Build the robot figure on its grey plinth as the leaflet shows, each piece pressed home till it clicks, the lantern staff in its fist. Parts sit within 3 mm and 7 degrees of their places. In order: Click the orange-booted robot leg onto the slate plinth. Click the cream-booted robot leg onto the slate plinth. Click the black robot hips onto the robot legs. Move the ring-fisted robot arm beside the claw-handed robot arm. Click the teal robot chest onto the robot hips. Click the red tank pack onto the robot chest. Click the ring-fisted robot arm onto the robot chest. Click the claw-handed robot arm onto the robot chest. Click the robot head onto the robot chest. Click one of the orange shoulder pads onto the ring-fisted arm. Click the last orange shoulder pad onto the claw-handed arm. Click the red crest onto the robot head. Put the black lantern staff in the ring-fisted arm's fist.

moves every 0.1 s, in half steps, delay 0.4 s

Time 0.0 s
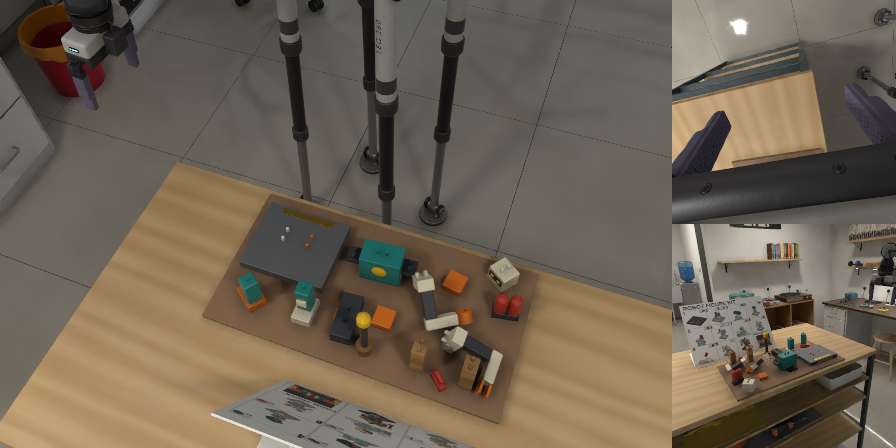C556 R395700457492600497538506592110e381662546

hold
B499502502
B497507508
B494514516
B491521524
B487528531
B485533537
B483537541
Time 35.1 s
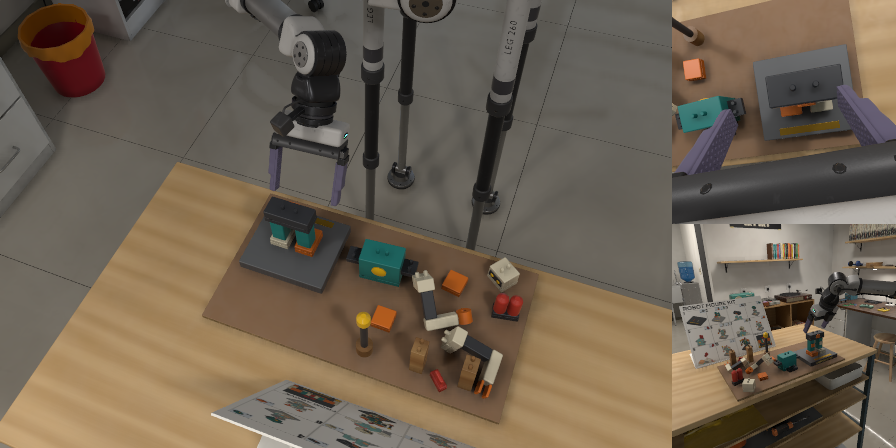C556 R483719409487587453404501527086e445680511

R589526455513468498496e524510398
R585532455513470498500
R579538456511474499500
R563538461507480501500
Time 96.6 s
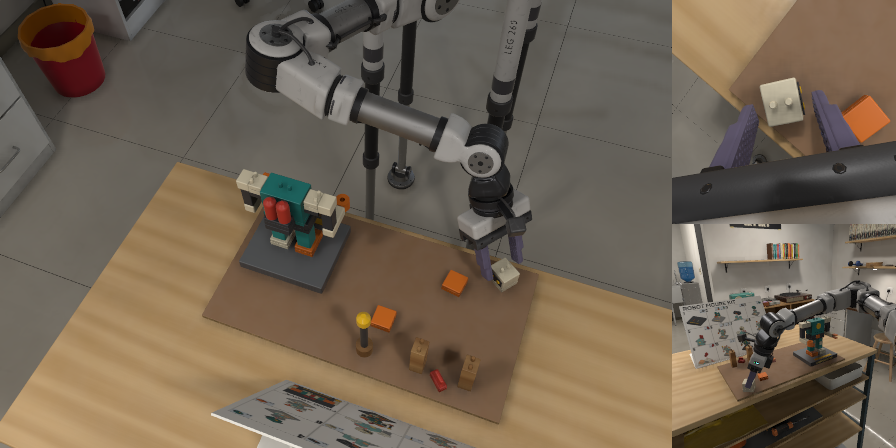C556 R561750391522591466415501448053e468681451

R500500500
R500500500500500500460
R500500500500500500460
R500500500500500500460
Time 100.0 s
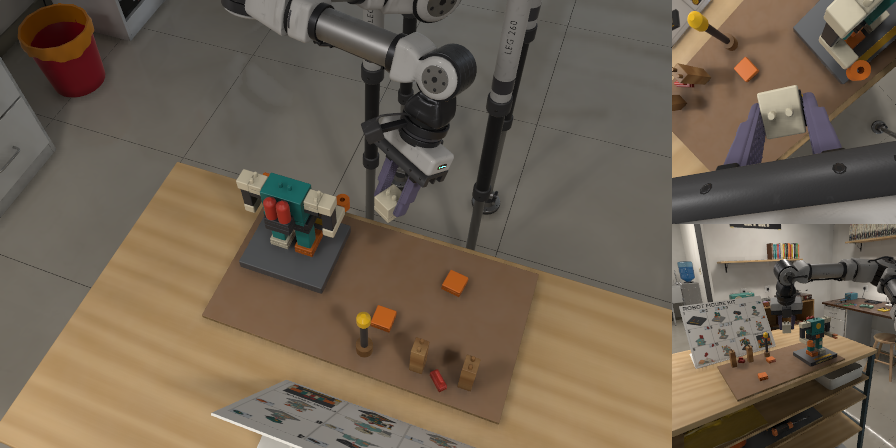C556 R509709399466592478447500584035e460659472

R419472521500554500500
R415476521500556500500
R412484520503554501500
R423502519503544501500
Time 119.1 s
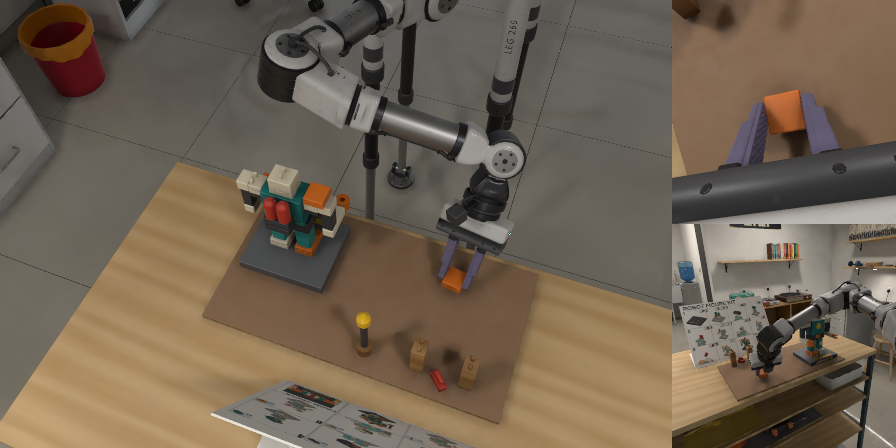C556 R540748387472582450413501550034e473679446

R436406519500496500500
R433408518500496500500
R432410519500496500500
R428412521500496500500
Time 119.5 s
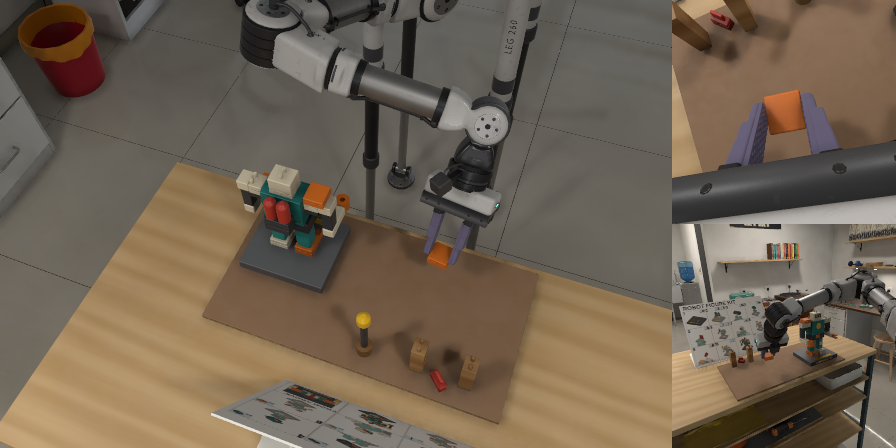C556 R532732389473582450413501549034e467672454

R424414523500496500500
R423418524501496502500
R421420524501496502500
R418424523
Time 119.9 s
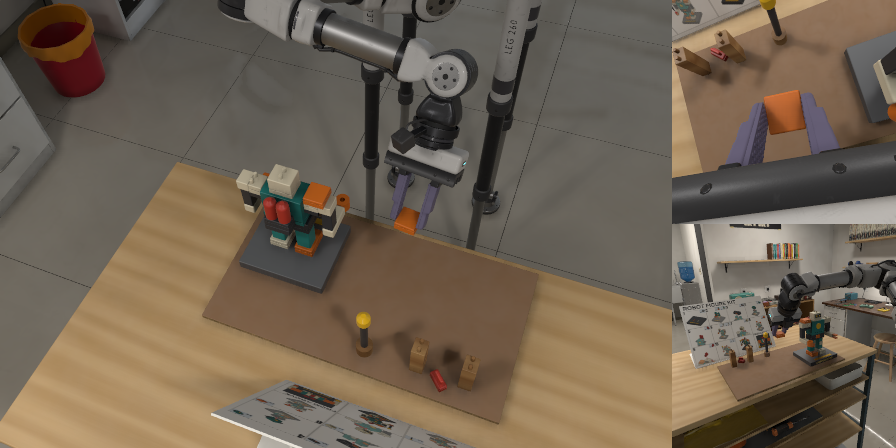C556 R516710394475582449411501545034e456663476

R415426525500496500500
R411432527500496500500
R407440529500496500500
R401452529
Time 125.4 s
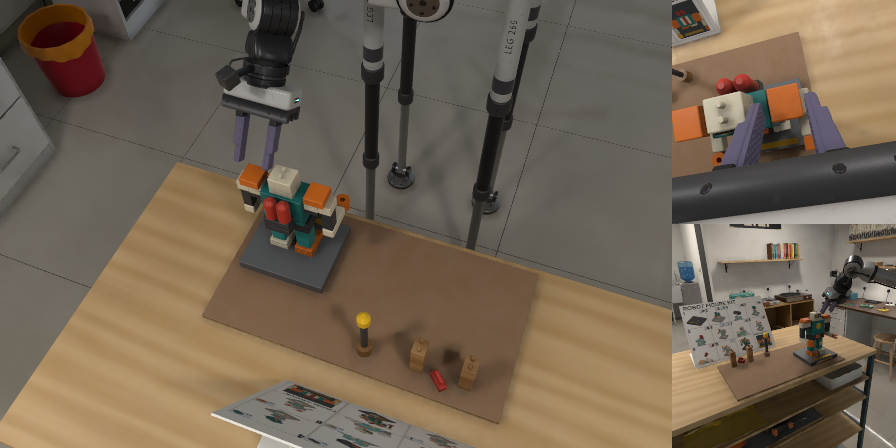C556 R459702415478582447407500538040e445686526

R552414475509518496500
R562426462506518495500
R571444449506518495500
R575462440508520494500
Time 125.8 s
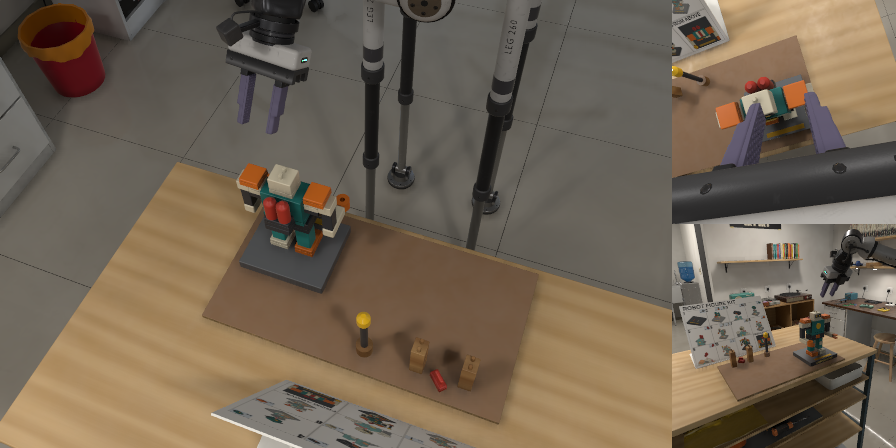C556 R466679415475585454412500547040e448667518

R576480431508520494500e539460386
R576496426508520494495e536486376
R575512424508520494500e544490384
R575524424508520494500
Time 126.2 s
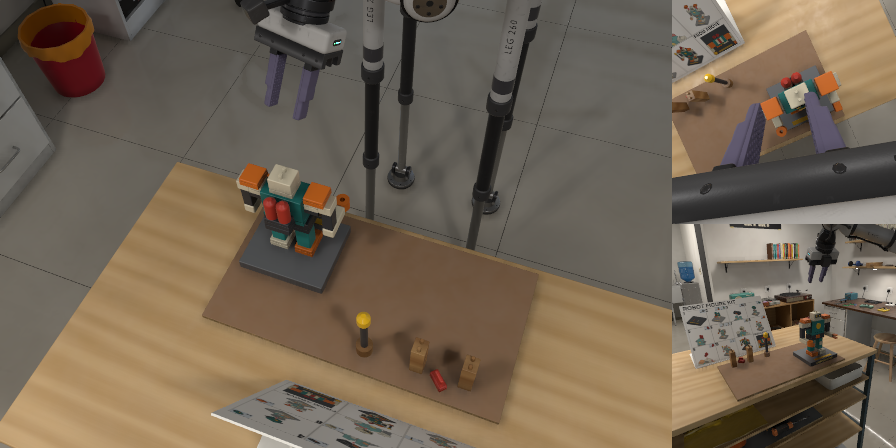C556 R480667406473589463419500559040e456649501

R571532426506520493500
R568540428505522491500
R564550430505520491500
R561556429506520493500
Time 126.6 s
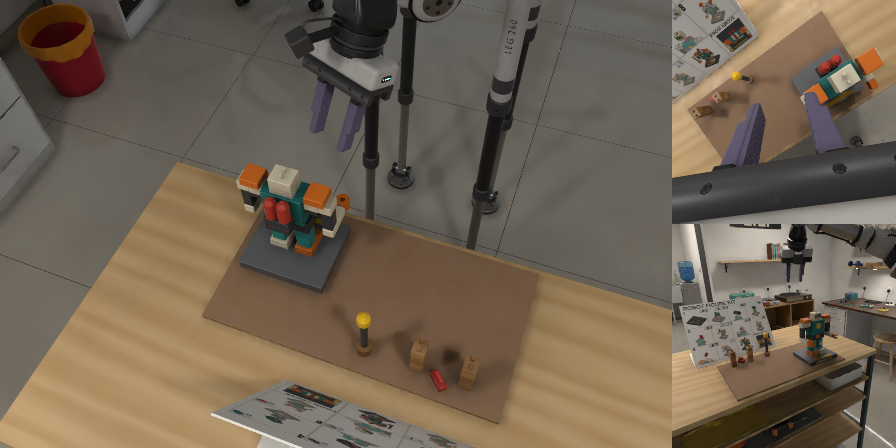C556 R496668390473592473429500570040e465646477

R558564430506518493500
R555568434505518491500
R550574438503518492500
R547580440503516492500
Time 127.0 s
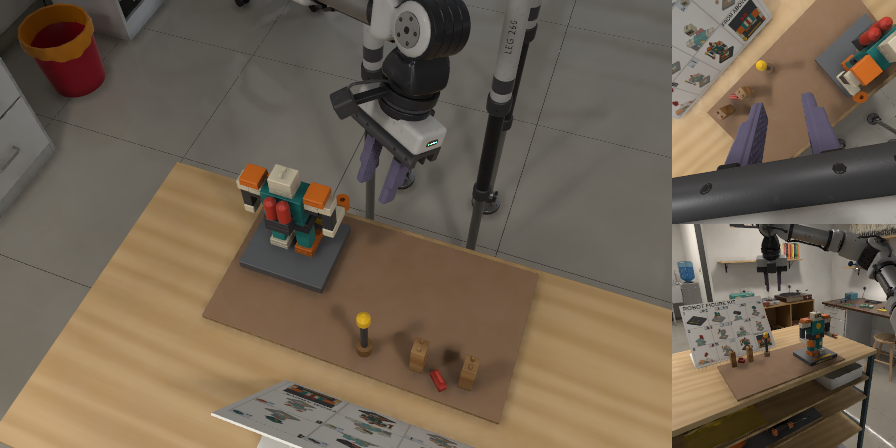C556 R510678375474595481441500581035e477647458

R544586444503514492500
R539590448503514492495
R535592452502512495500
R529596455500508496500
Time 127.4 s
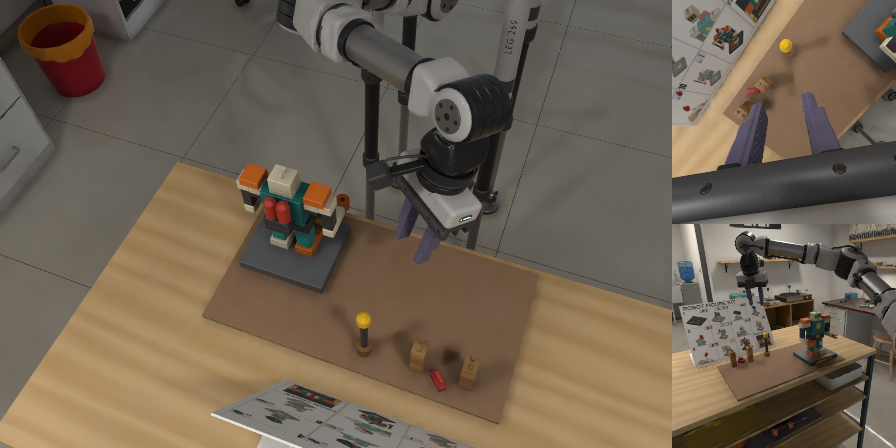C556 R521693362478597488452500588035e487655444

R524600462499504498500
R518604467
R511604472
R506604480
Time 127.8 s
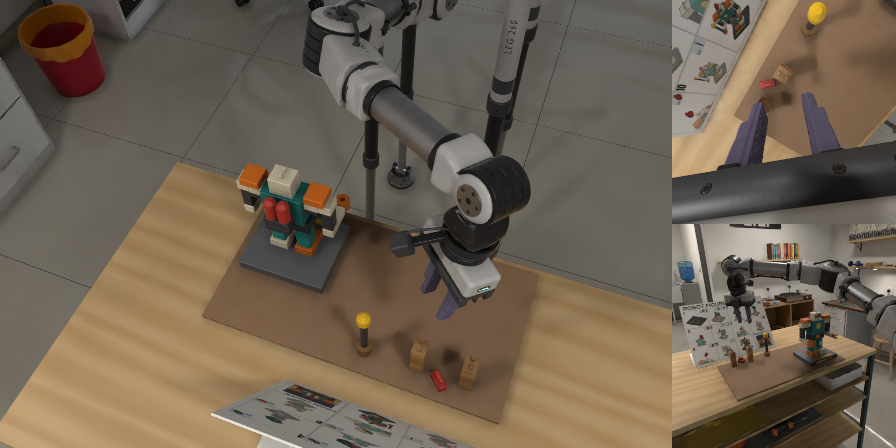C556 R529712351481598492460500592030e495666434

R502592486
R500574491
R498550496
R497532499
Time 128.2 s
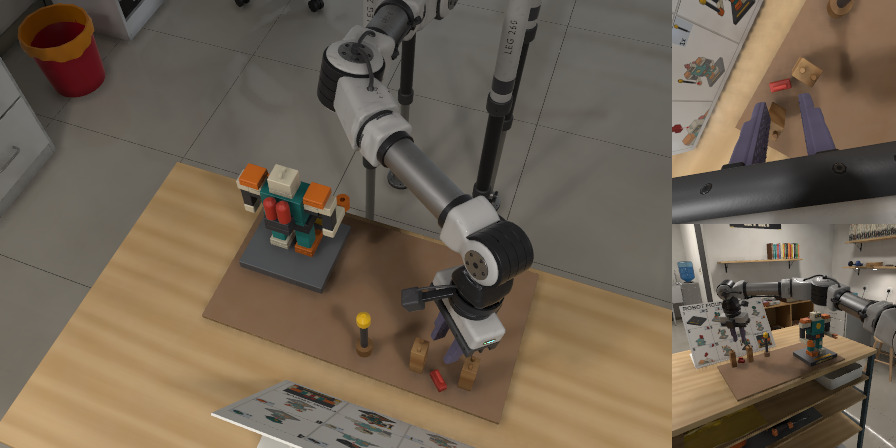C556 R531734345481598492461500592030e499677429

R496518500
R497508499
R500502500
hold
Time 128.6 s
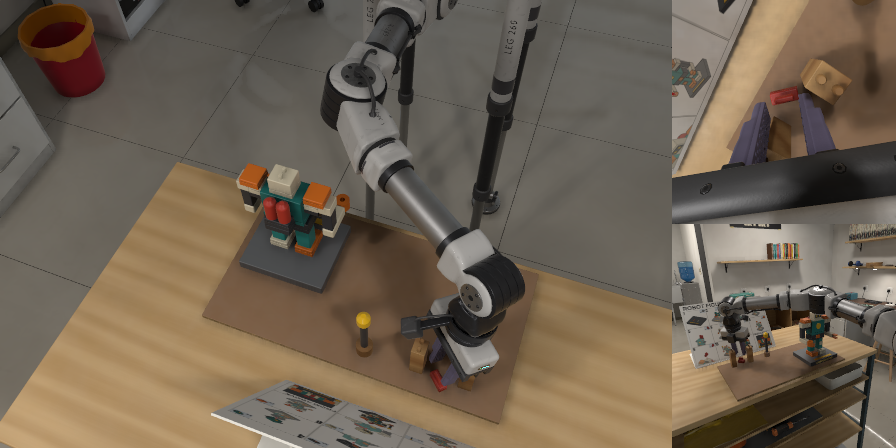C556 R531746344481598492460500592030e499683428

hold
hold
R499514498
R499524498500498500500
R499524498
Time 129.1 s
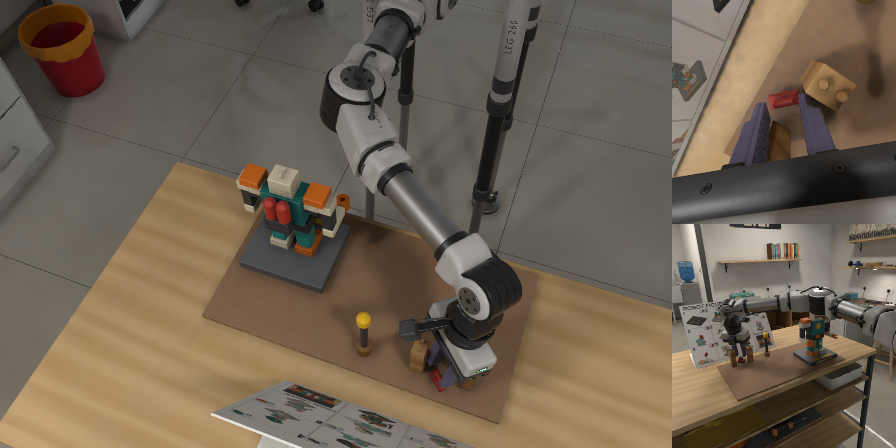C556 R531747344481598492460500592030e498684428

R499514498
R500506500
R500502500
R500500500500500500471
hold
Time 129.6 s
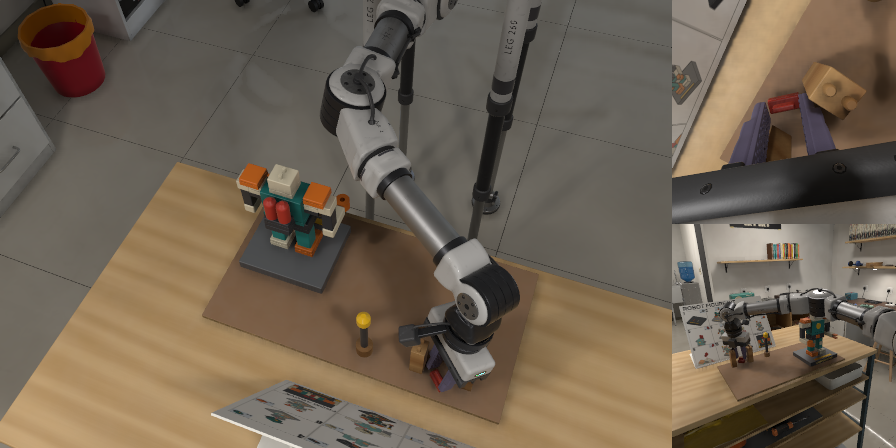C556 R531751344481598491460500591030e499686428

R500500500
hold
hold
hold
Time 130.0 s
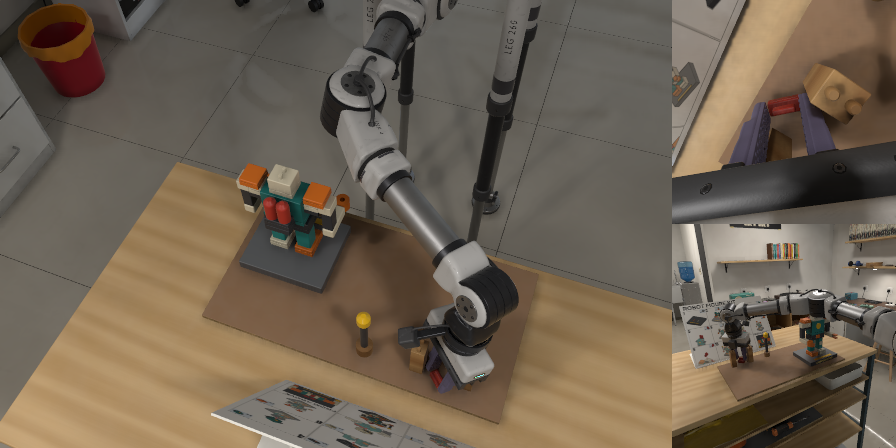C556 R531752344481598491460500591030e499686428

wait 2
R500486500
R500470500
R500448500
R498430501
R490410507500506500500
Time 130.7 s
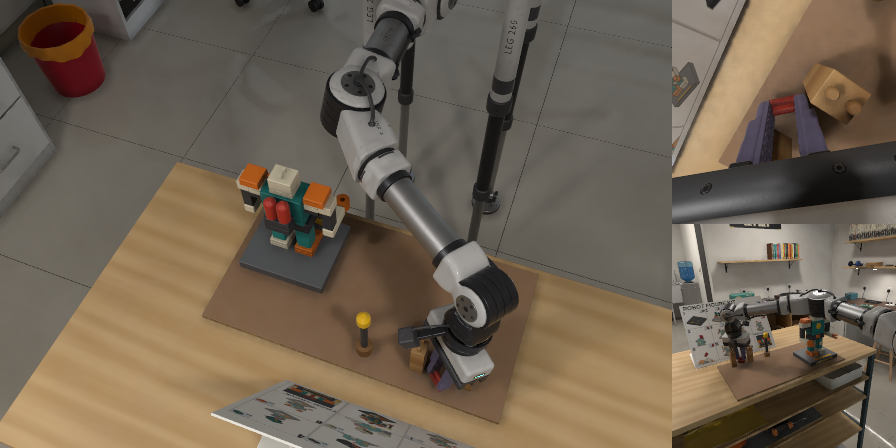C556 R531752344481598491460500591021e499686428

R482400518502512499500
R468400535502516499500e470454525
R457408549500518500500
R445414557501520502500
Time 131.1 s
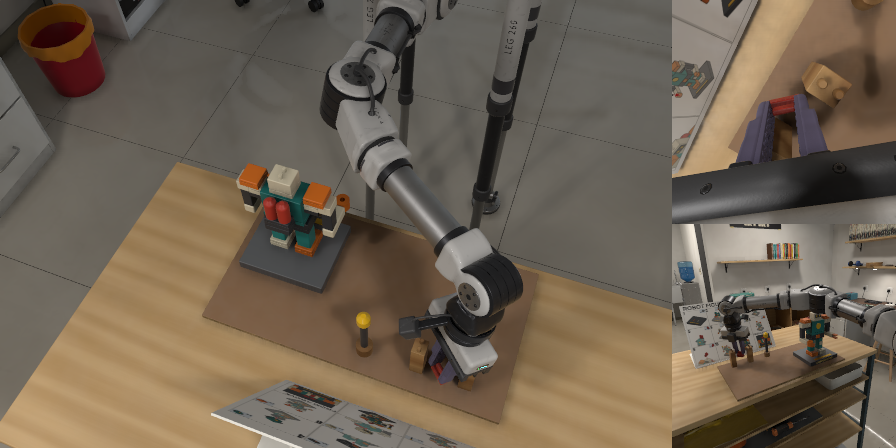C556 R531739344481598491460500592021e498678429

R441420561503522501500
R438424565502526499500
R437428568502526499500
R436430570502526499500
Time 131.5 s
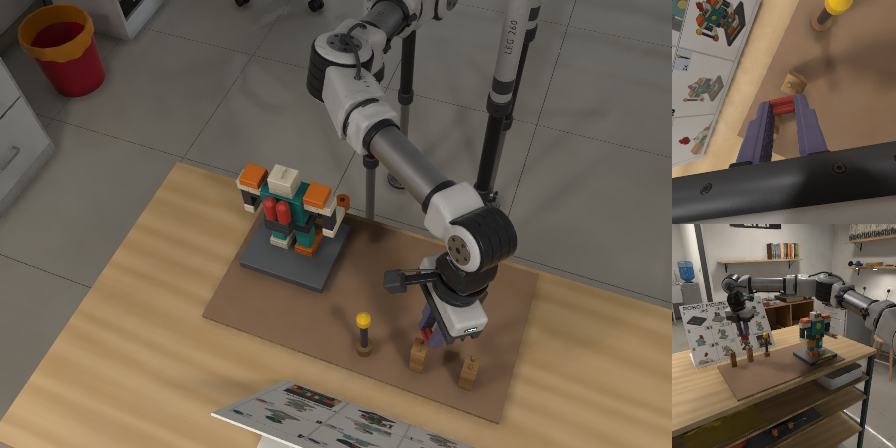C556 R523719352481598493471501596021e490668436

R434434571500528500500
R432438572500528500500
R431442573502528499500
R428446576503526501500
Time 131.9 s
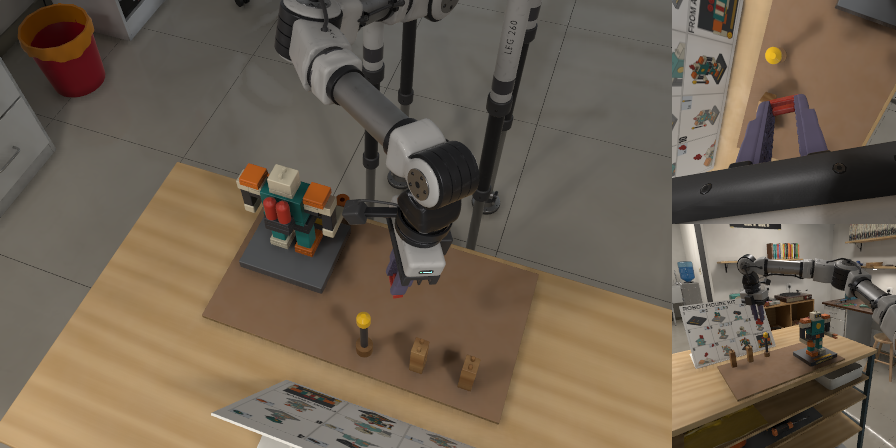C556 R510703366480598497488500599021e479659448

R429450578503526501500e461476572
R425458580502526499500e461482576
R423468581502524499500e463486580
R424492583500522500500e461496585
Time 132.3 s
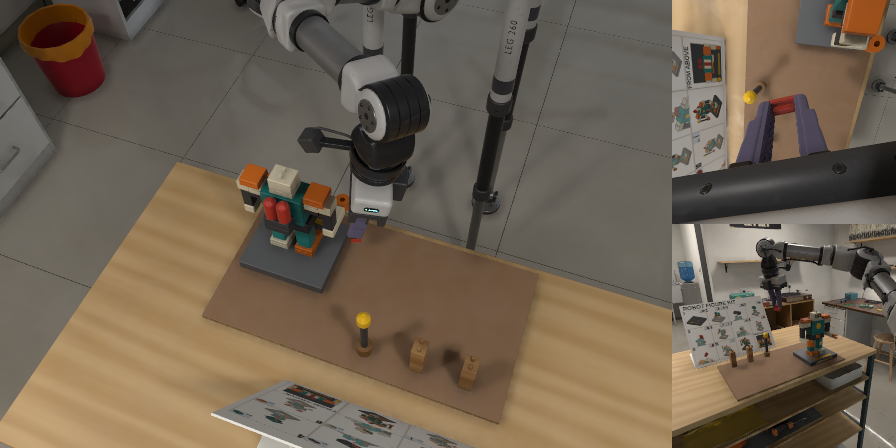C556 R496690381480598501508501600021e470651463

R429514578500520500500
R447538556502516499500
R470552530502512499500
R489548510
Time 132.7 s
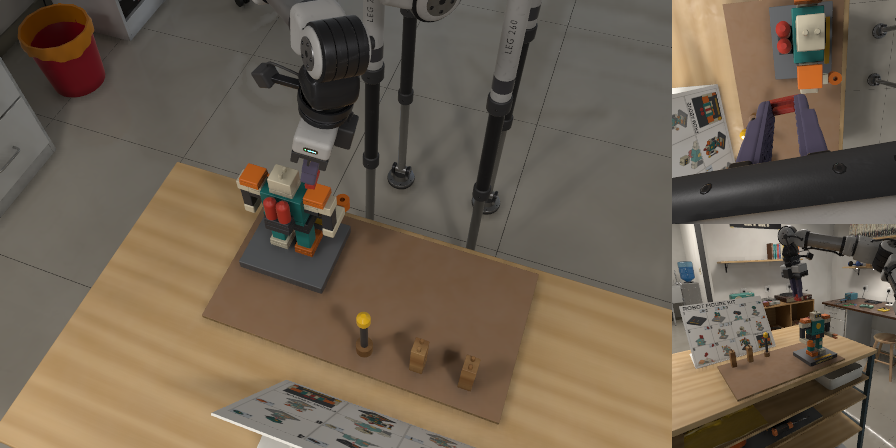C556 R481682398480598505525500597021e462648480

R497532504
R500514500
R500506500
R499502498
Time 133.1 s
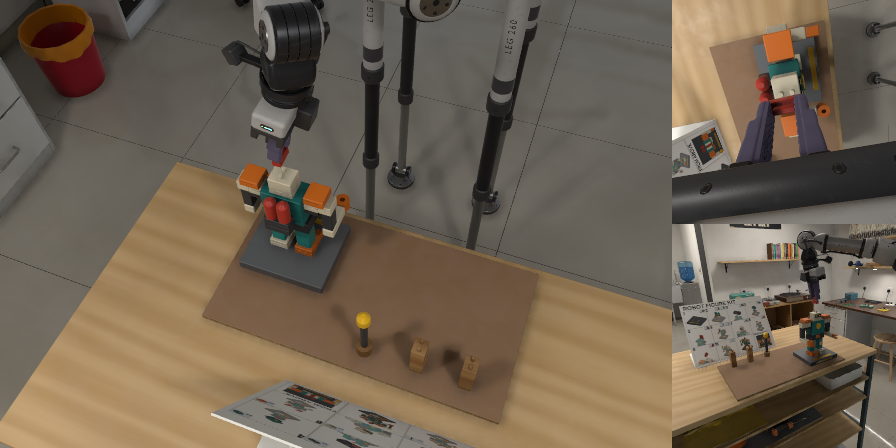C556 R471691408481598508536500593021e457652489

hold
hold
hold
R502506499501502502500
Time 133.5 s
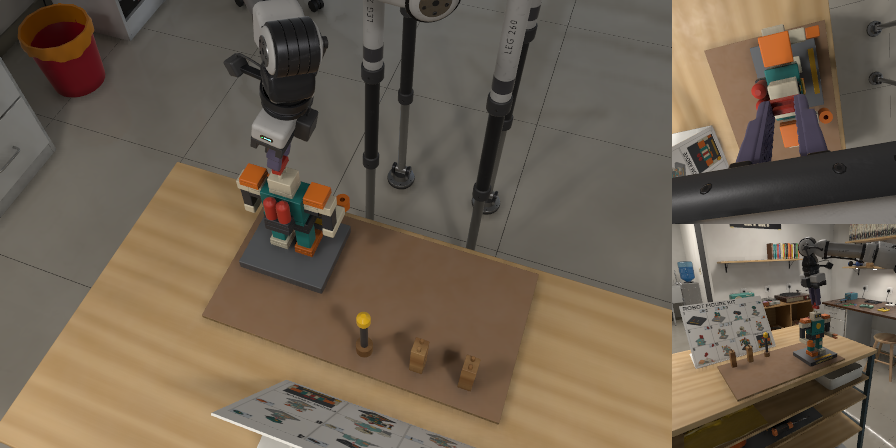C556 R471694408481598507535500594021e456653489

R502510499
R502514499
R502514499
R500514500
R500514500
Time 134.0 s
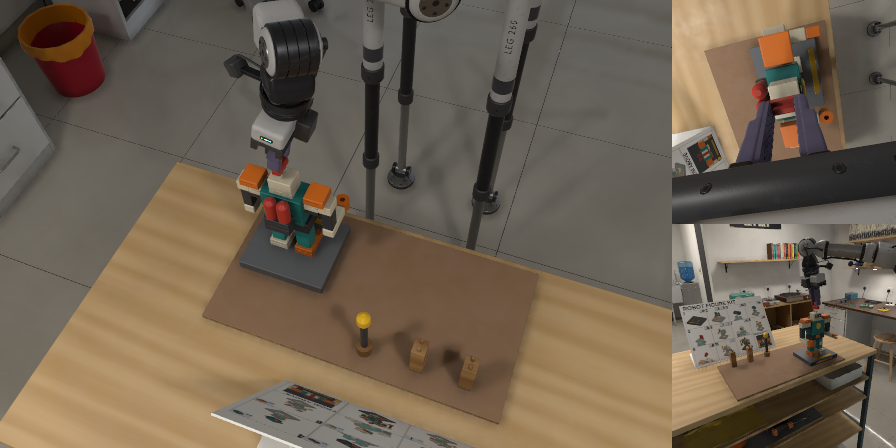C556 R471695408480598508536500593021e456653488

R500514500
R500516500499500498500
R497520499
R497522499
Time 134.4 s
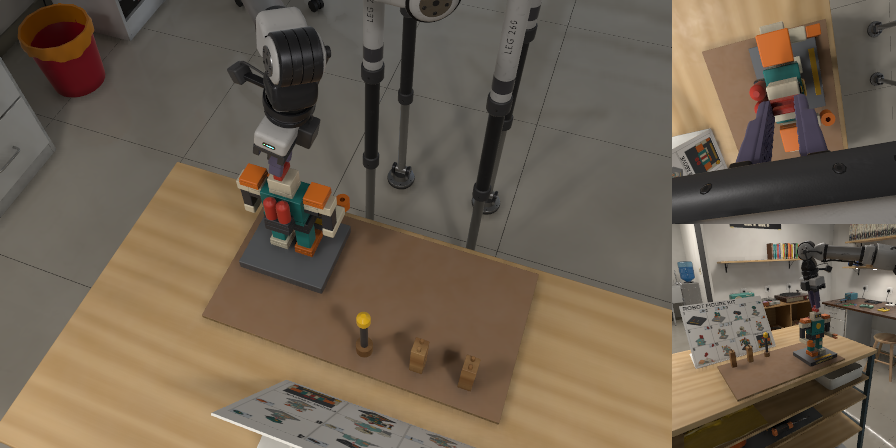C556 R471697408480598508536500593021e456654488

hold
hold
hold
R498514501
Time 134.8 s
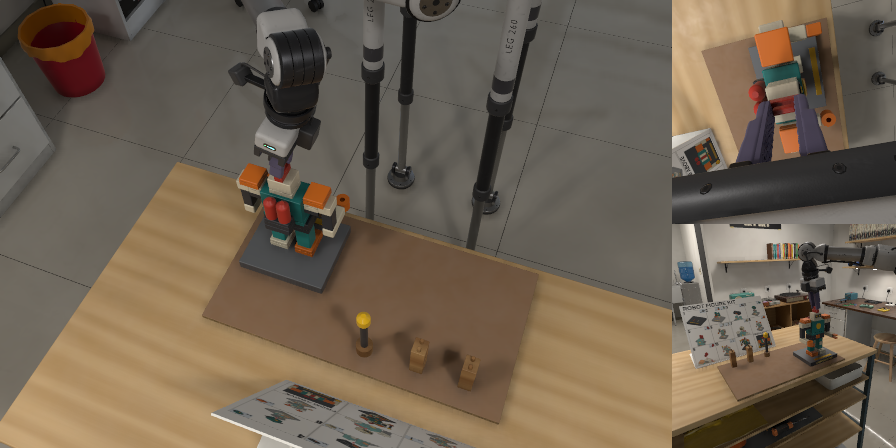C556 R471698408480598507536500593021e456654489

R498506501500500500500
R500502500
R500496500
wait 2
R500496500500500500515
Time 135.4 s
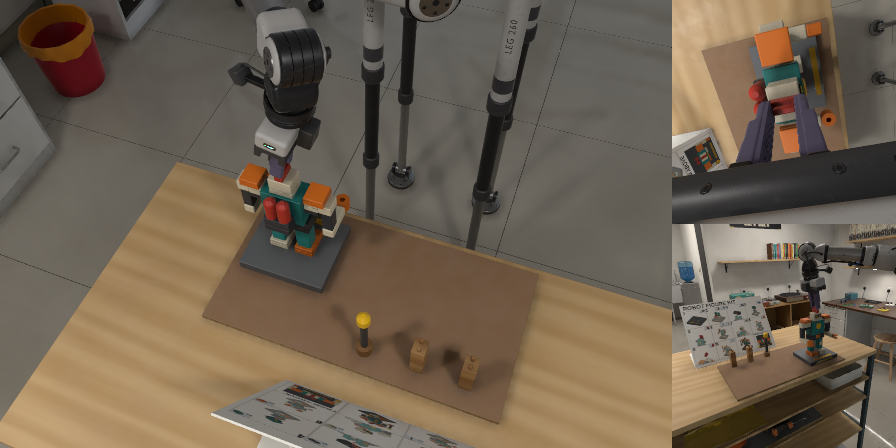C556 R471698408480598507536501593021e456654489

hold
hold
hold
hold
hold
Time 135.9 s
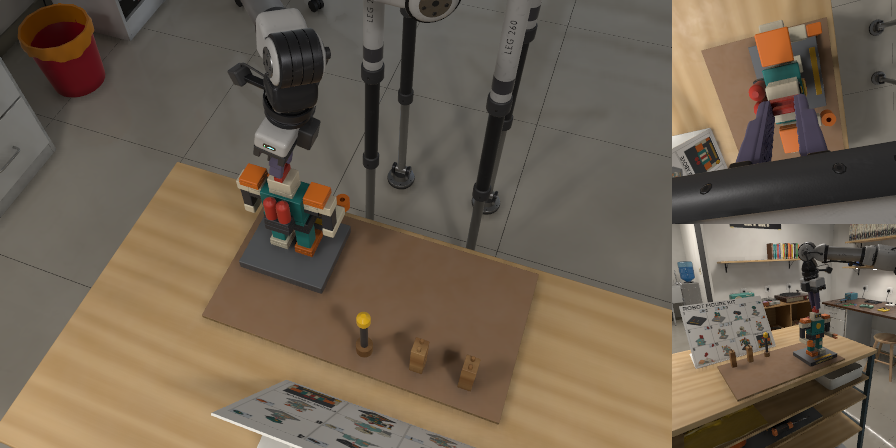C556 R471698408481598507536500593021e456654489

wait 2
R503488501
R505474497501498502500
R518466487500490504500
R534472475501482506500
R549496459502468510500
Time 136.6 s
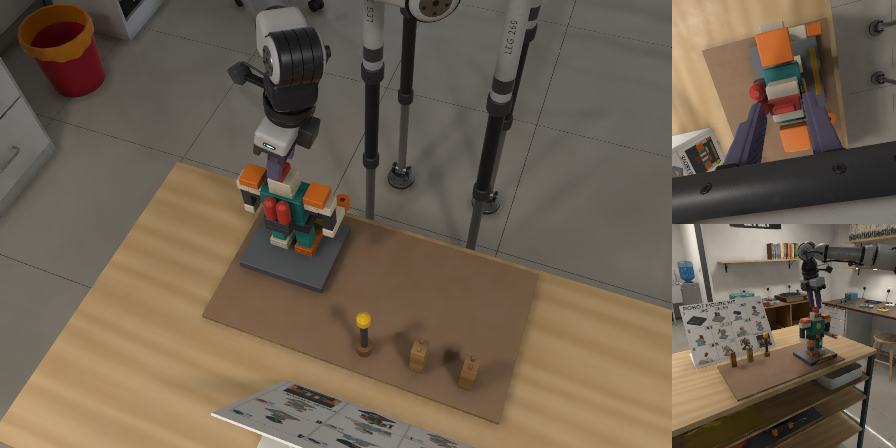C556 R471697408481598507536500593036e456653489

R559520447503456512500e520508440
R559534443502450514500
R554540446501450515500
R547542451499450516500
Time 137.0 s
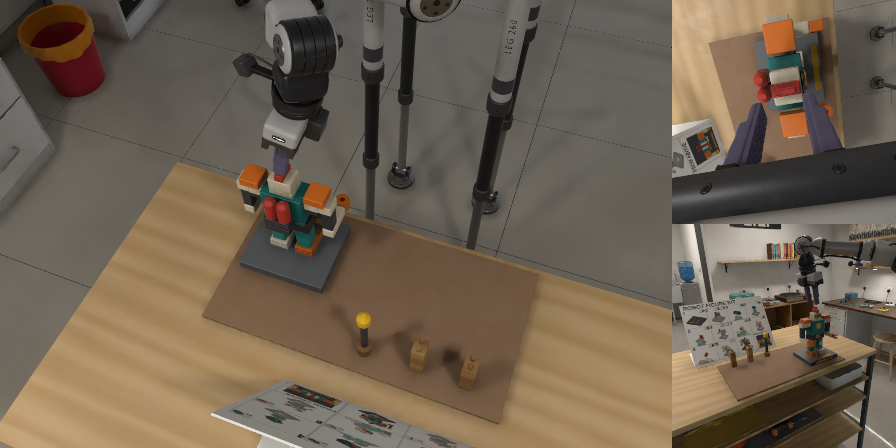C556 R476691404477597506527501596036e460650483

R546542452498448514500
R543544451496448515500
R543546451493450514500
R543548451493450512500e500534471
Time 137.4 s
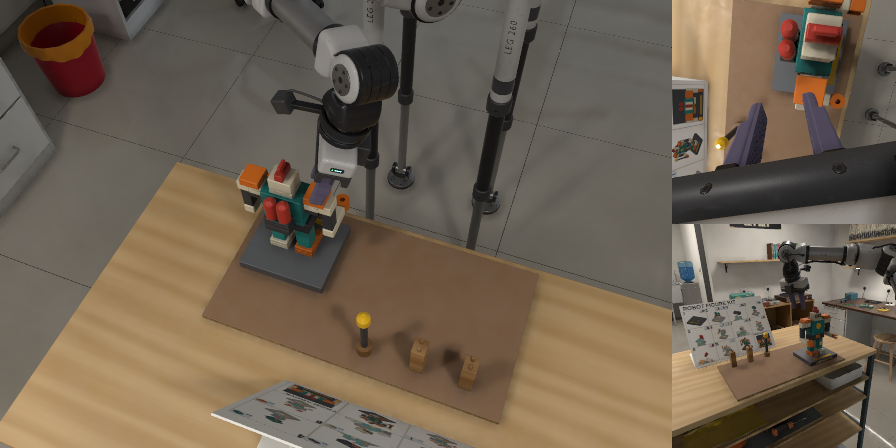C556 R487697394467594499496500600036e463652474

R542552449493448512500e493558466
R540558445491448513500e493560468
R540562444490452511500
R531558450491460509500
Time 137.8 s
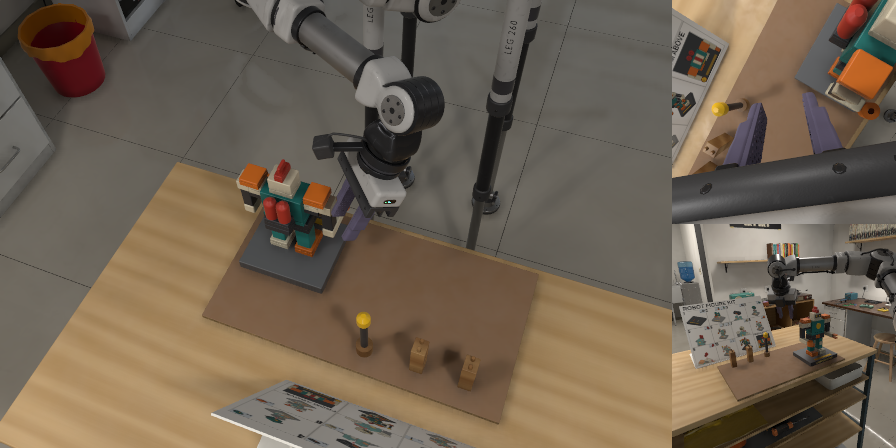C556 R496706384460590483460500592036e465655466

R520552457492468506500
R506540471495480503500
R498526481496490500500
R496512491
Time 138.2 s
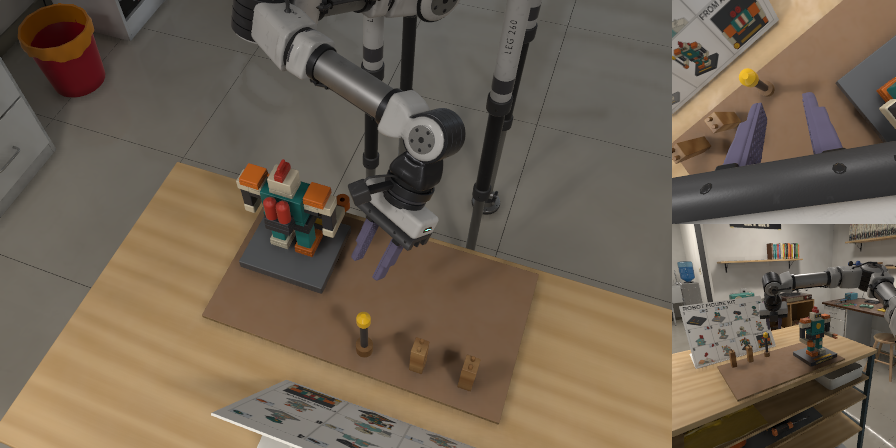C556 R505718372462585463430500571036e465666460

R496506497
R497504499500500500500
hold
hold
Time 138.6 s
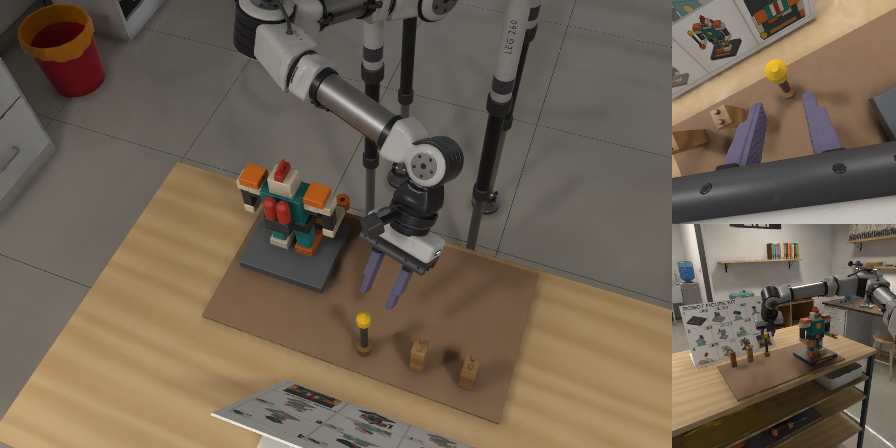C556 R507727365467582454419500559036e464672458

hold
R495512494
R490526485
R483546475
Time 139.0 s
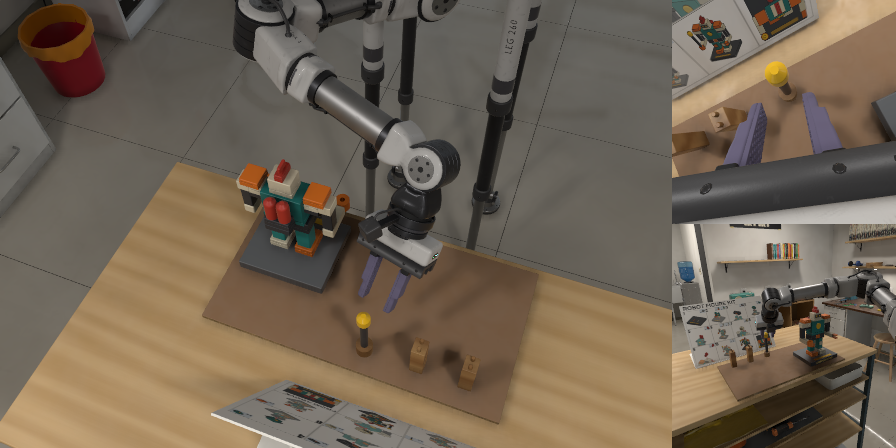C556 R507728365467582454419500559036e464672458

R478556468
R479552475
R485534483
R492520488
R495512494
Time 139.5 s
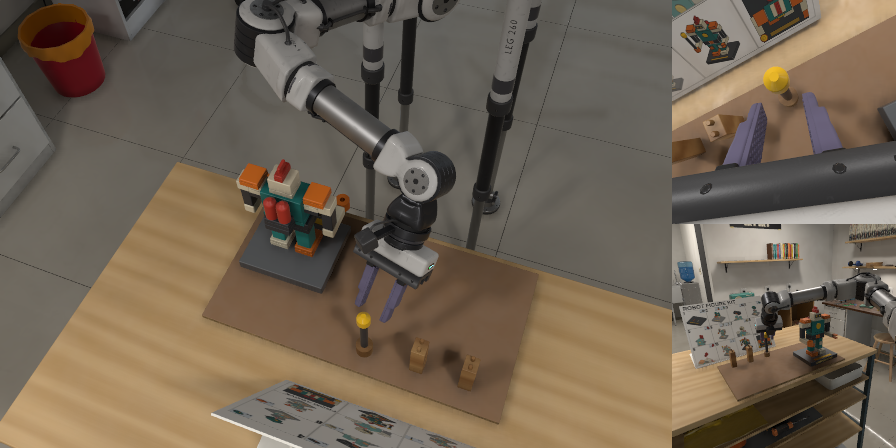C556 R504735361467582454419500559036e464677456

R496506497
hold
hold
R500500500500500500464
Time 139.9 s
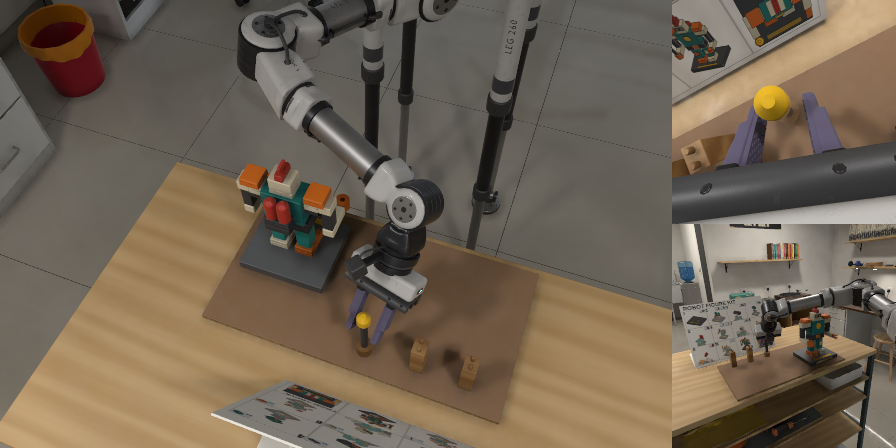C556 R501741358467582454419501559036e464680455

hold
hold
hold
hold
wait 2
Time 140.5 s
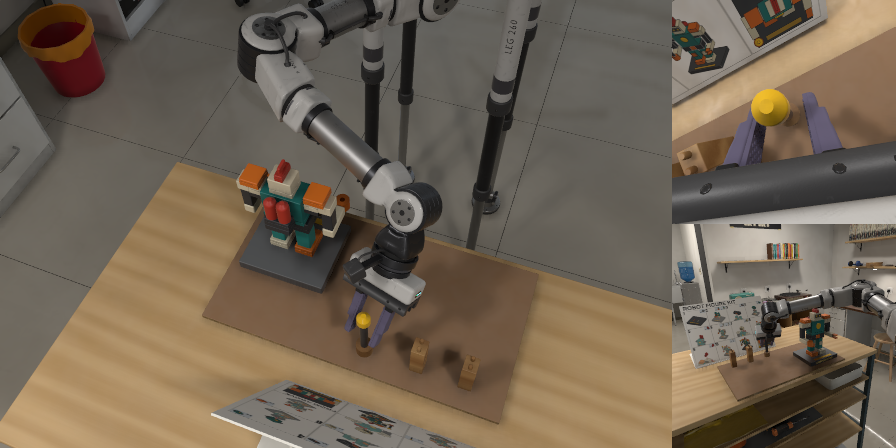C556 R501742357467582454419501559034e464680455

hold
hold
hold
R500486500
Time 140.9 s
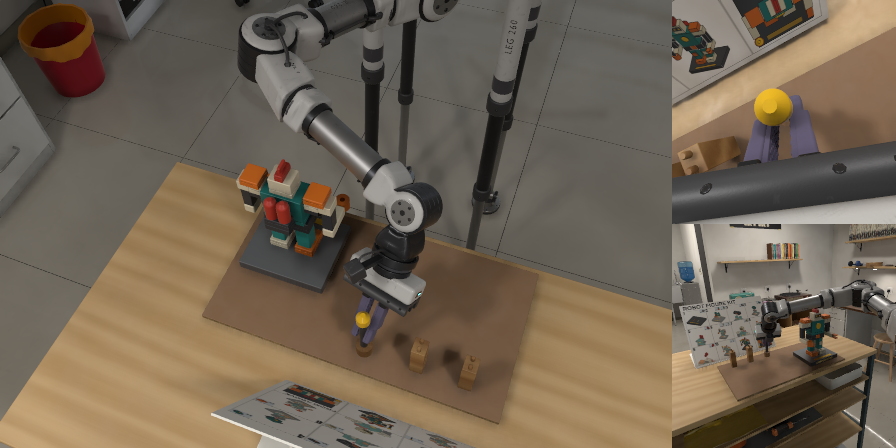C556 R501742357467582453419501559012e464681455

R500472500
R503454505
R509444514
R523438534
R535438554
R538444570
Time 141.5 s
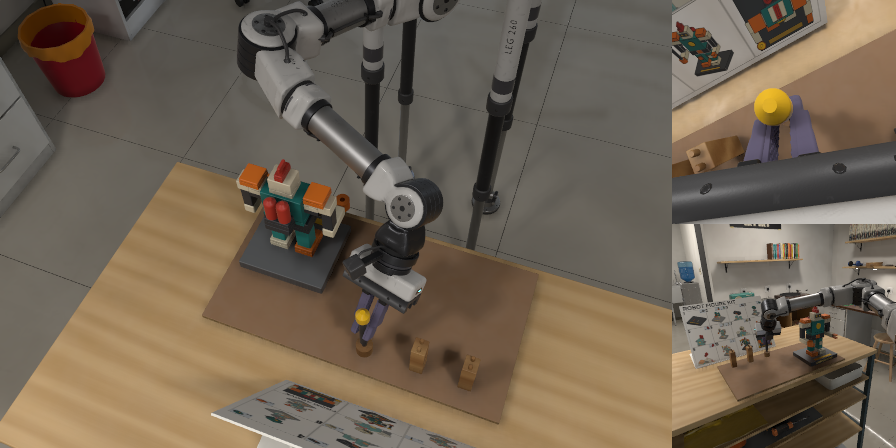C556 R501737358467582454419501559012e464678455

R537448578
R529452584
R520454588
R505458590
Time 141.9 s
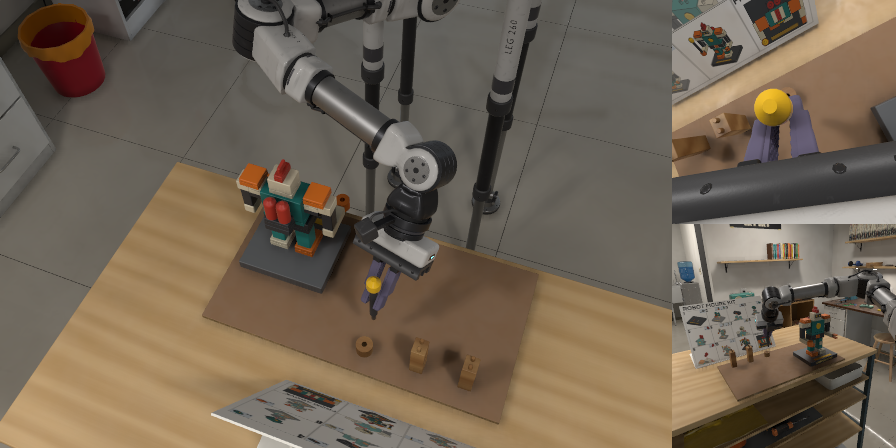C556 R507724368467582453419501558012e463670460

R489462589
R469466588
R454472584
R440480579
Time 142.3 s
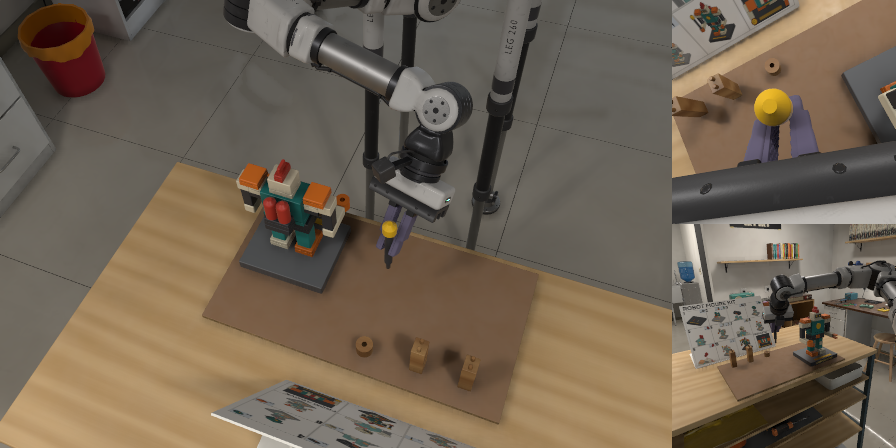C556 R512714386467582453419501558012e460663469

R435488573
R441502557
R453516540
R473522522
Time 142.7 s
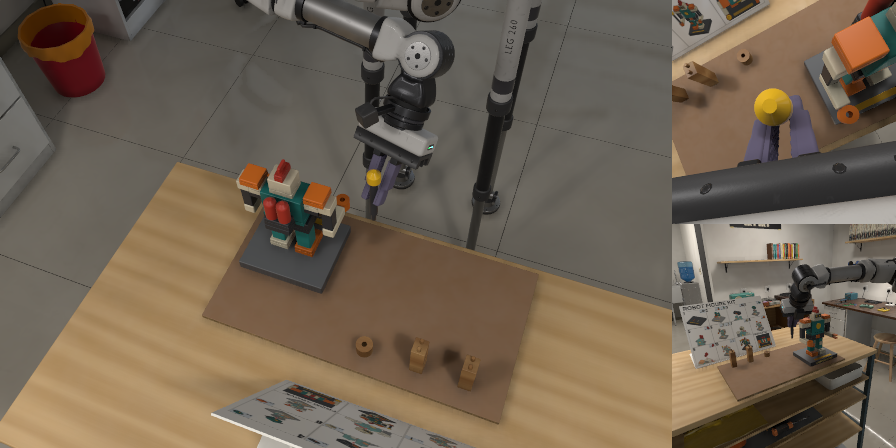C556 R503708404467582453419500558012e452661489

R489520510
R498512501500502500500
R500506500
hold
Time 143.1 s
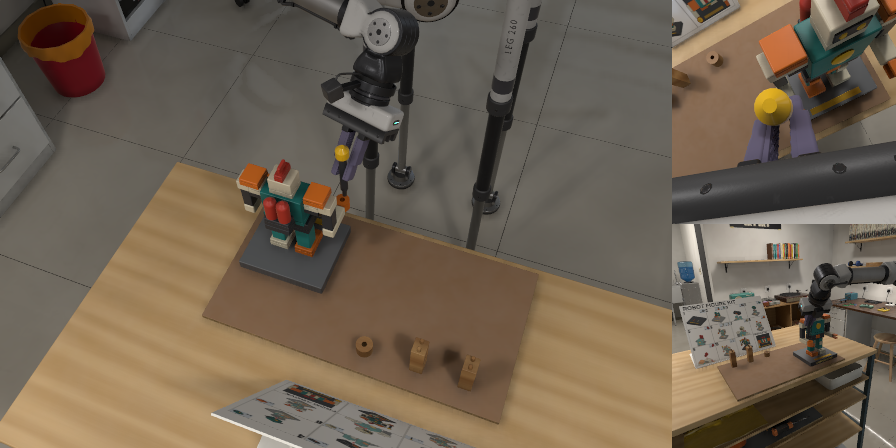C556 R493710412467582454419500559012e449665502

R500502500
hold
hold
hold
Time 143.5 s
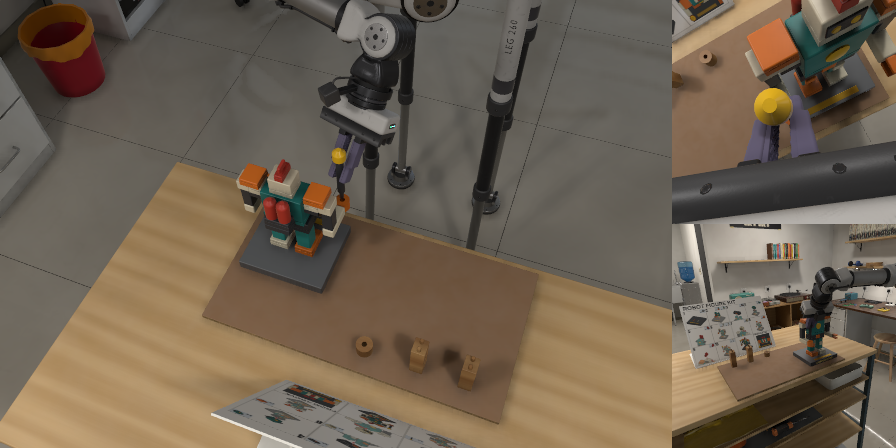C556 R493712413466582454419500559012e448666504

R500504500
R500508500
R501512502
R501512502
R500508500
hold
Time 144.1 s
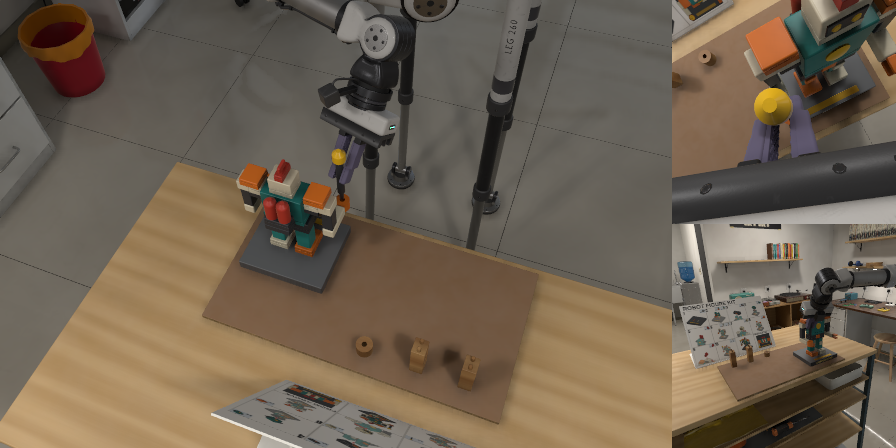C556 R493713413466582454419500559012e448667503

hold
hold
R500506500
R500512500
